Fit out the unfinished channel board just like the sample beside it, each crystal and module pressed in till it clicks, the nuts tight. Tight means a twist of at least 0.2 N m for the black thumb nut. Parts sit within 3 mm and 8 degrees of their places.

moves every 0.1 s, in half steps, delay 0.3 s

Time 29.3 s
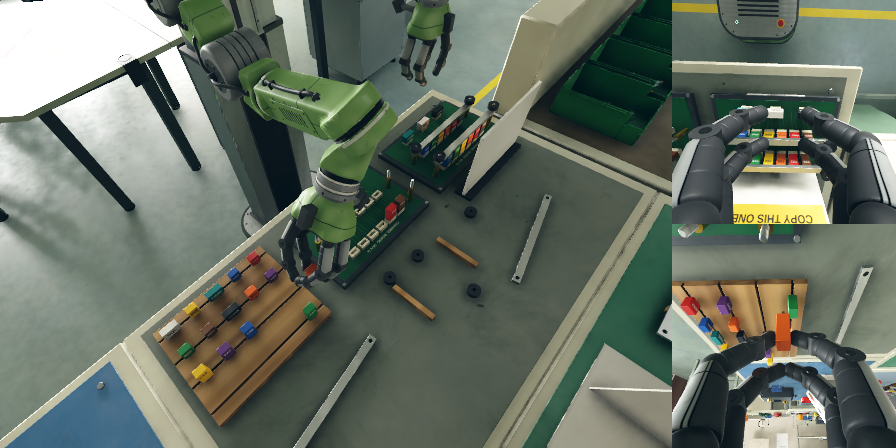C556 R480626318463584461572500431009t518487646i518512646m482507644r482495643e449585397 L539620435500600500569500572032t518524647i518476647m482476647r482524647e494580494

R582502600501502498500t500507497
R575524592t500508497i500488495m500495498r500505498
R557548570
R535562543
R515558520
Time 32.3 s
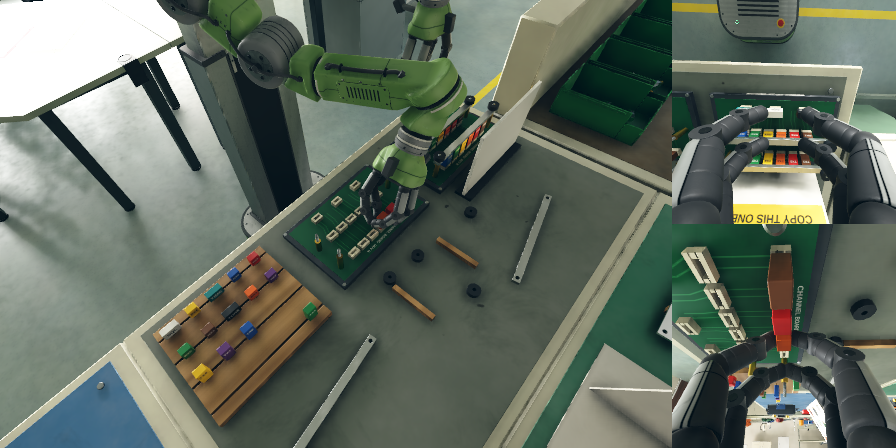C556 R509643352463585462572501431007t519489645i518512646m482506643r482496642e462588409 L540620435500600500569500572032t518524647i518476647m482476647r482524647e494580494

R499496502t500499500m500501500r500499500
Rt500499499i500502499m500501499r500499499
R499494502t500498499i500502499m500502499r500498499
R499482502t500494500i500507500m500508501r500490501
R494468498t500493501m500510502r500488503
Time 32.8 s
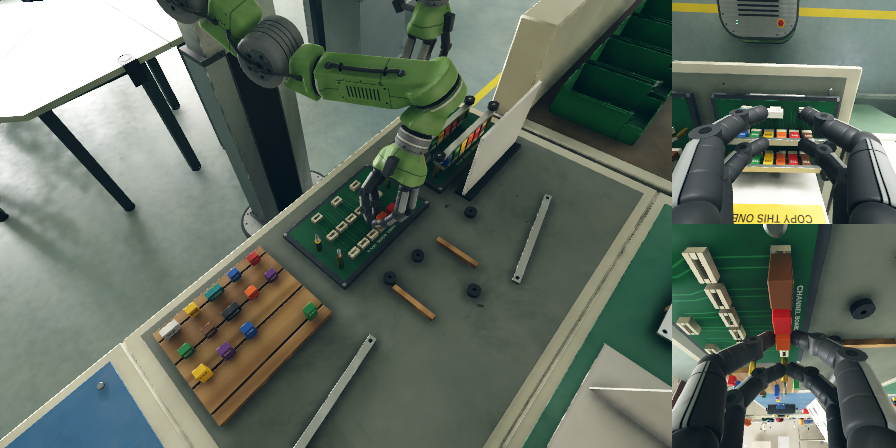C556 R509643352463585462572500431012t519486646i518514646m482508644r482494643e462588409 L540620435500600500569500572032t518524647i518476647m482476647r482524647e494580494

R478452486t500496501i500505501m500509503r500489503
R461442469t500499501m500506502r500493503
R437454448t500500501m500504502r500496502
R417476430
R408496420
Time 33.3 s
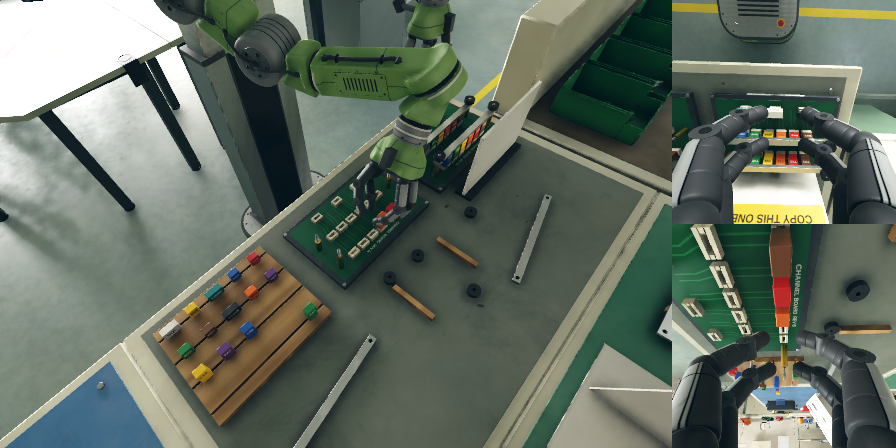C556 R507635350463585462572500431025t519479646i518520646m482518645r482483645e461587409 L540620435500600500569500572032t518524647i518476647m482476647r482524647e494580494

R407502417m500501500r500499500
R407506417
R406506419
R405506420
R408504420
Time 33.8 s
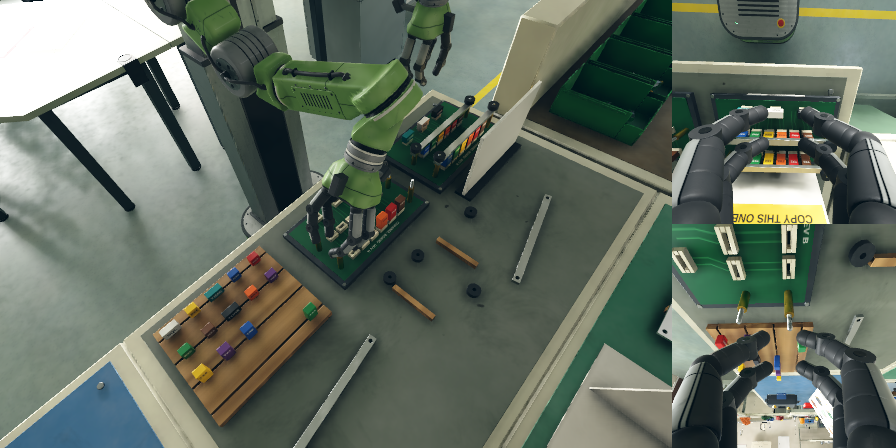C556 R485631330463585463572500431026t519479647i518521646m482521647r482480647e451589404 L540620435500600500569500572032t518524647i518476647m482476647r482524647e494580494

R408504420
R408504420
R406506419
R408506420
R409506421497500500500
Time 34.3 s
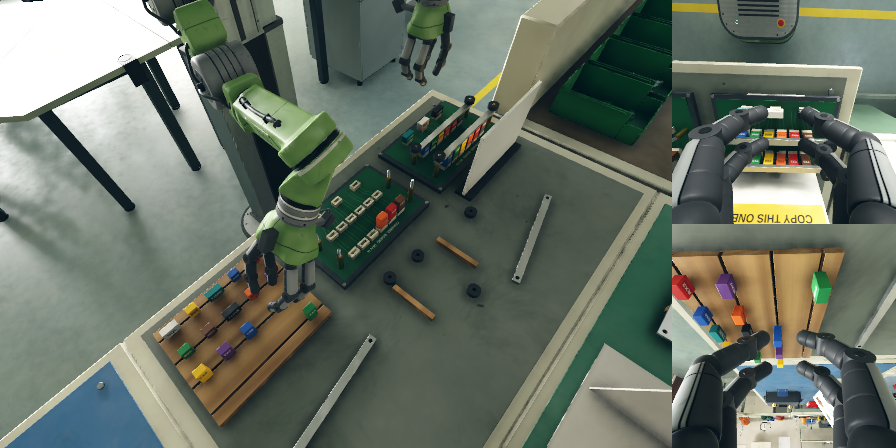C556 R461633309463585463572501430026t519479647i518521646m482521647r482479647e443591397 L540620435500600500569500572032t518524647i518476647m482476647r482524647e494580494

R414508425
R427510435
R443514450
R465514470
R483514486
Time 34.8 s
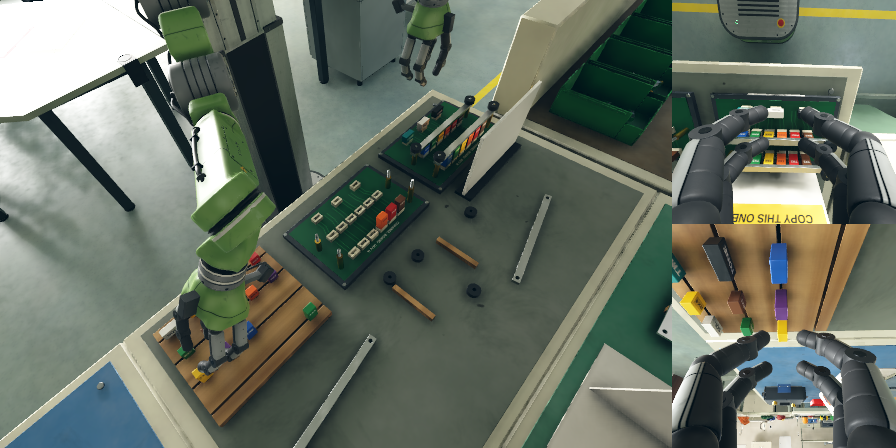C556 R437635288463585463572501430026t519479647i518521646m482521647r482479647e436588385 L539620435500600500569500572032t518524647i518476647m482476647r482524647e494580494

hold
hold
hold
R500498503
R500502503t500503500i500498500m500497500r500503500
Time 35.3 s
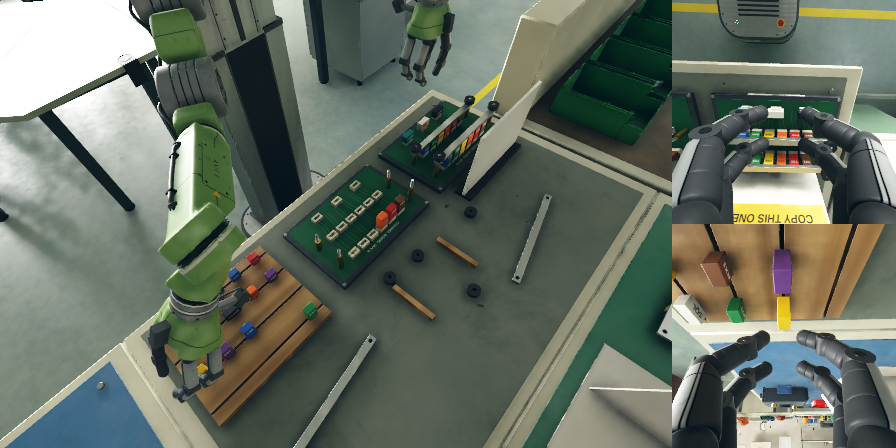C556 R430639281463585462572500430026t519479647i518521646m482521647r482479647e434586380 L539620435500600500569500572032t518524647i518476647m482476647r482524647e494580494

R499514502t500505500i500496500m500495500r500505500
R500526503t500505500i500496500m500495500r500505500
R500528503t500505500i500496500m500495500r500505500
R500524503t500504500i500496500m500496500r500504500
R500514503t500504499i500494499m500494498r500507498
